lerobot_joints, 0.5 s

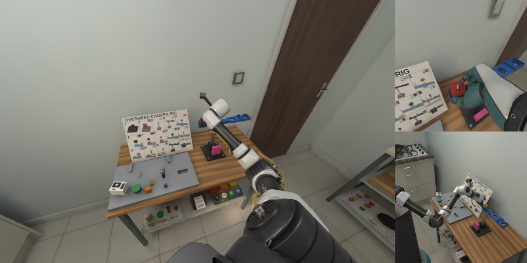R joints 23 49 97 22 -75 84, 552 -542 284, 54 19 -82, 35 -94 1, 22, tips 17 21 124, 16 71 125, 7 45 63, -10 43 56, -22 42 51. Torso joints 356. Base. Head -41 36. Camera 72 -63 710, 59 -53 -61, -66 -75 2
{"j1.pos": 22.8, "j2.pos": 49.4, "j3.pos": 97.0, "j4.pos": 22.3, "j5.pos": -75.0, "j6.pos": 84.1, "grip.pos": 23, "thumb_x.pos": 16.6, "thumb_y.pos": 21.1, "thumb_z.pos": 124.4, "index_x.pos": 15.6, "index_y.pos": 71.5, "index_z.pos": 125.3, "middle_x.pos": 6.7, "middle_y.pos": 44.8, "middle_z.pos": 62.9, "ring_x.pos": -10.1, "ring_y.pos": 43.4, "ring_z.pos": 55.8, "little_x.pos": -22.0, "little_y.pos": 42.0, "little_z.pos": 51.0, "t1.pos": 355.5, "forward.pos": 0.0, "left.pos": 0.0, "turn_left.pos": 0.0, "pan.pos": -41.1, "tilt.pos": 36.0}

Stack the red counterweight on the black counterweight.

{"j1.pos": 24.9, "j2.pos": 49.8, "j3.pos": 97.6, "j4.pos": 23.0, "j5.pos": -77.5, "j6.pos": 83.5, "grip.pos": 39, "thumb_x.pos": 15.4, "thumb_y.pos": 10.5, "thumb_z.pos": 124.6, "index_x.pos": 15.5, "index_y.pos": 82.1, "index_z.pos": 125.6, "middle_x.pos": 6.7, "middle_y.pos": 44.8, "middle_z.pos": 68.9, "ring_x.pos": -10.1, "ring_y.pos": 39.4, "ring_z.pos": 59.8, "little_x.pos": -21.1, "little_y.pos": 40.0, "little_z.pos": 56.0, "t1.pos": 355.5, "forward.pos": 0.0, "left.pos": 0.0, "turn_left.pos": 0.0, "pan.pos": -41.0, "tilt.pos": 36.1}
